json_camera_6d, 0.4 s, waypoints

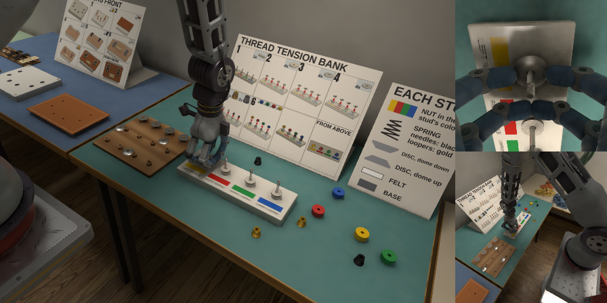R -51 23 828, -7 78 62, 54 -49 69, 25, tips 18 -20 132, 18 21 131, -18 6 130, -18 -6 130. Base. Camera 575, 6 -78 -62
{"arm": {"position": [-0.051, 0.023, 0.828], "rotation": [-0.841, -0.377, 0.388, 0.536, -0.492, 0.686], "gripper": 0.025, "thumb": [0.018, -0.020, 0.132], "index": [0.018, 0.021, 0.131], "middle": [-0.018, 0.006, 0.130], "ring": [-0.018, -0.006, 0.130]}, "base": [0.000, 0.000, 0.000]}

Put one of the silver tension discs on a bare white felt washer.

{"arm": {"position": [-0.051, 0.023, 0.828], "rotation": [-0.842, -0.372, 0.392, 0.537, -0.497, 0.682], "gripper": 0.030, "thumb": [0.018, -0.023, 0.131], "index": [0.018, 0.025, 0.131], "middle": [-0.018, 0.013, 0.130], "ring": [-0.018, -0.013, 0.130]}, "base": [0.000, -0.001, 0.000]}
